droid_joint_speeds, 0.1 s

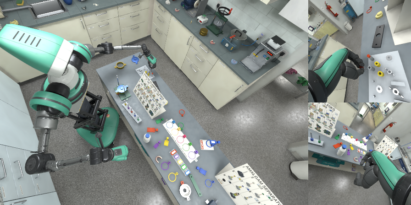R joints 32 79 -7 103 89 -78 -7, 466 -400 321, 0 0 -100, 92 39 0, 15, tips 17 26 106, 17 68 108, 6 44 74, -10 40 66, -22 39 60. L joints 39 53 -22 60 79 -63 -42, 561 483 86, 0 0 -100, -91 41 0, 4, tips 15 -36 124, 24 -53 125, 6 -56 125, -10 -40 58, -21 -41 52. Torso joints 332. Base. Camera 574 -509 1214, 4 46 -88, 99 10 10

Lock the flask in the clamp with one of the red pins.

[0.01, 0.00, 0.00, 0.00, 0.00, 0.00, 0.00, 0.84, 0.000, 0.000, 0.000, 0.000, 0.000, 0.000, 0.000, 0.000, 0.000, 0.000, 0.000, 0.000, 0.000, 0.000, 0.000, -0.22, 0.31, 0.19, 0.73, 0.41, -0.55, -0.28, 1.00, 0.000, 0.000, 0.000, 0.000, 0.000, 0.000, 0.000, 0.000, 0.000, 0.001, -0.008, -0.010, 0.000, 0.000, 0.000, 0.000, 0.000, 0.000, 0.00]
